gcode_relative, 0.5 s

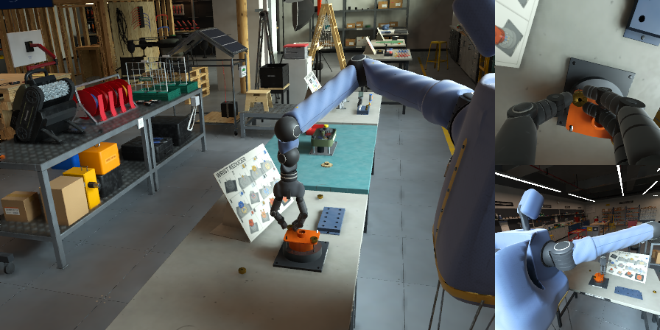R 641 -326 102, 0 0 -100, -98 -19 0, 15, tips 0 -19 176, 15 17 177, -15 20 177. Base. Camera 282 1134 871, 31 -89 -33, -95 -31 -5

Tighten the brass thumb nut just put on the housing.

G91 G1 X-0.4 Y-2.3 Z0.1 A0.0 B0.3 C-50.1 S0.2
